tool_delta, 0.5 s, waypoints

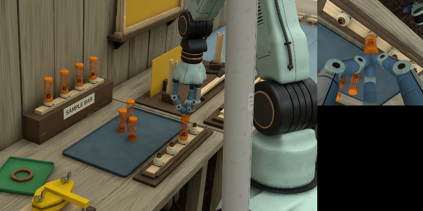R 125 643 1375, 0 100 0, -39 0 -92, 0, tips 0 -7 146, 5 3 147, -6 3 146. Base. Camera 776, 3 42 91, 100 -7 0

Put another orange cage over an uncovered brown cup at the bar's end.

R360528511500500501544t500477500i521512500m480511500 B500500500
